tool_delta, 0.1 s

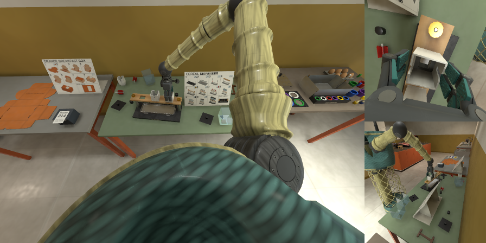R -102 695 691, 1 100 1, -11 1 -99, 76. Base. Head -34 57. Camera 1635, 0 84 54, 100 0 0

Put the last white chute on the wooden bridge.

R500500495 B500500500 E501500
